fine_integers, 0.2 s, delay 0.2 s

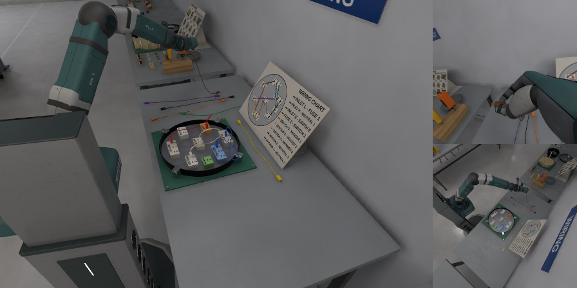R 705 -400 308, 80 12 -59, 15 -99 0, 2, tips 15 35 125, 16 58 126, 7 45 63. Base. Camera -573 -314 766, 75 -14 -65, -18 -98 0
70512,-40003,30847,-27364,-2027,-13899,176,1481,3511,12490,1604,5845,12618,665,4528,6311,0,0,0

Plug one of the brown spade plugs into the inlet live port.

67204,-44277,40871,-28029,-1440,-13177,22,1620,4336,12276,1744,4924,12330,659,4475,6333,1,0,3
